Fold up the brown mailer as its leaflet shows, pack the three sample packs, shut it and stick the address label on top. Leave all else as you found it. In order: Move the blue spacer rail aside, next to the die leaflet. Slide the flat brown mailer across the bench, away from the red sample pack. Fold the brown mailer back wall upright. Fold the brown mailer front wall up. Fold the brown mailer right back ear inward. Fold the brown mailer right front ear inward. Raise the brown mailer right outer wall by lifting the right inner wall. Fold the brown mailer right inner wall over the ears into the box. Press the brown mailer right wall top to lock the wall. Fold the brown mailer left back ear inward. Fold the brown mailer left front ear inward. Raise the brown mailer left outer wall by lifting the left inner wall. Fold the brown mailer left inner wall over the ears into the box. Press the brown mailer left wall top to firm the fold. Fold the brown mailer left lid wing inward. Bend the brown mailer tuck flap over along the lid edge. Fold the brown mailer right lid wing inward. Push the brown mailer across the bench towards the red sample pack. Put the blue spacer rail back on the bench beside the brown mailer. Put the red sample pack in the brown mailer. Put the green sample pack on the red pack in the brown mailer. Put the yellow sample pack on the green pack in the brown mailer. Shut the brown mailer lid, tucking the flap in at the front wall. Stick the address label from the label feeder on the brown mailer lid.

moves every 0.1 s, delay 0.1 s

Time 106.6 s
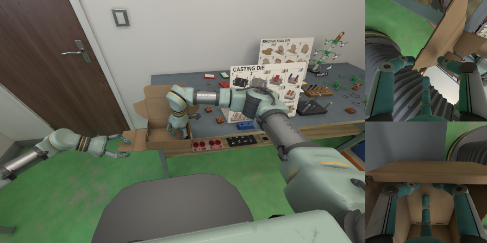C547 R497635354500600503458502409031t500477646i521512646m479512647e564568333 L433637332578560517513457589054t500535647i530483647m469482647e366585257 E492548

L504472508501499503500
Rt500496501 L509459501503498506500
L515449500504497508500e490472501
Rt500497501 L523447500504497509500e493471507
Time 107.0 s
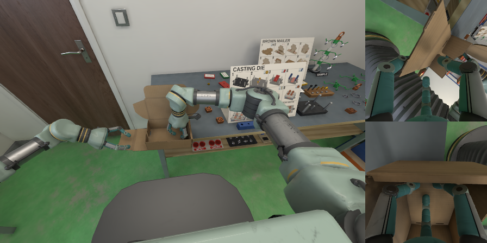C547 R497635354500600503458502409032t500477646i521512646m479512647e564568333 L433629337577562519513456589054t500535647i531483647m469482647e366582260 E492548

L532450501503497509500
Rt500497501 L540455502503498509500i498500499
L547463503502498509500i497501499
Ri508510505 L551471504502498508500
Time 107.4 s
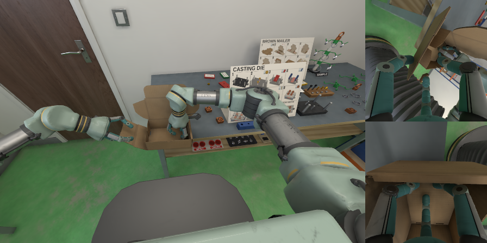C547 R497635354500600503458502409033t500476647i521512646m479512647e564568333 L442613337569568524515454588056t500535647i533482647m469482647e365574264 E492548

L552480504502498507500i496501499
L550488504
Rt500498500 L532489497499499502500
L502485484496499500500i497502499
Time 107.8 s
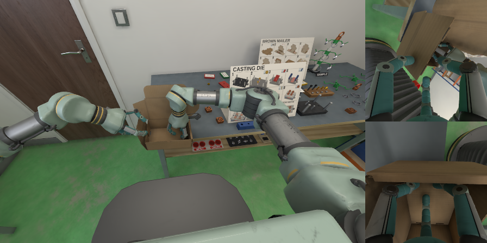C547 R496635354500600503458502409033t500475647i521512646m479512647e564568333 L459605338562573527518453587055t500535647i531482647m469482647e370571277 E492548

L473482478492497500500
Rt500498500 L454485482488495501500
L447490493484493502500
L445496503481492503500i499500500
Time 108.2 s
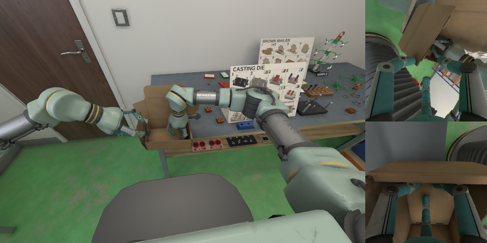C547 R496635354500600503458502409032t500476647i521512646m479512647e564568333 L455600332561576523515460590053t500535647i529483646m469482647e367567273 E492548

Rt500498500i508510506 L445504510481491503500i500500501
L448515516483492503500i501499501
L451525521484492503500
R502515500 L453531524485493503500
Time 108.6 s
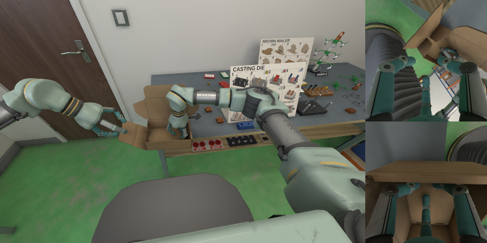C547 R496635354500600503458502409032t500476646i521512646m479512647e564568333 L436601334557581513507480598053t500535647i529483647m469482647e365563269 E492548

L462528520488494503500i501500500
L477517513
hold
Rm501503501
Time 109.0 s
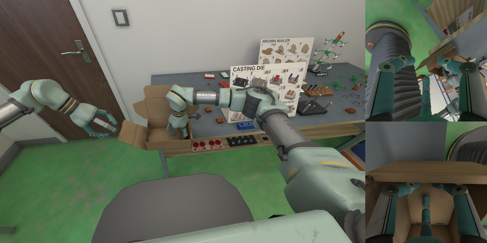C547 R497635354500600502458502409032t500476646i521512647m479512647e564568333 L422610341554584505500495600054t500535647i530483647m469482647e367564272 E492548

Ri508510505
Rt500497501
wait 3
Rm500502500
hold
hold
Rt500498500 L499503504494491500500t500491500i492504500m508504500
